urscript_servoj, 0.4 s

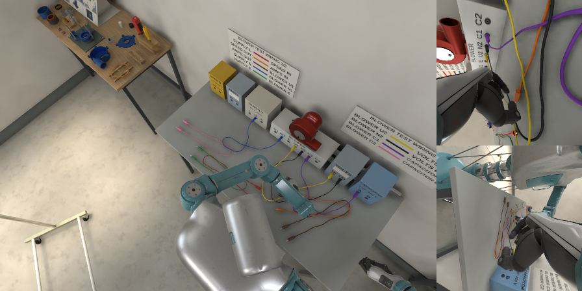R joints 20 98 -41 96 155 -61 -157, 378 -422 138, 58 27 -77, -42 91 0, 13, tips 17 27 106, 18 66 108, 7 44 74. L joints 78 -11 -113 73 57 -115 100, 403 52 21, -27 59 -76, -91 -42 1, 13, tips 17 -28 106, 17 -67 108, 6 -44 74. Torso joints 352. Base. Camera 24 -63 1358, 23 35 -91, 69 -72 -11
servoj([0.3435, 1.7102, -0.7115, 1.6820, 2.7091, -1.0708, -2.7466]) # right
rq_move(221) # right
set_thumb([0.017, 0.027, 0.106]) # right
set_index([0.018, 0.066, 0.108]) # right
set_middle([0.007, 0.044, 0.074]) # right
servoj([1.3574, -0.1834, -1.9651, 1.2811, 0.9864, -2.0095, 1.7442]) # left
rq_move(221) # left
set_thumb([0.017, -0.028, 0.106]) # left
set_index([0.017, -0.067, 0.108]) # left
set_middle([0.006, -0.044, 0.074]) # left
set_torso([0.352])
set_base([0.000, 0.000, 0.0000])

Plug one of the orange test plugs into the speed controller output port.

servoj([0.3432, 1.7093, -0.7109, 1.6810, 2.7086, -1.0714, -2.7463]) # right
rq_move(220) # right
set_index([0.017, 0.067, 0.108]) # right
servoj([1.2900, -0.1870, -1.9448, 1.2268, 0.9071, -2.0047, 1.7194]) # left
rq_move(220) # left
set_thumb([0.017, -0.027, 0.106]) # left
set_index([0.017, -0.067, 0.107]) # left
set_middle([0.006, -0.044, 0.075]) # left
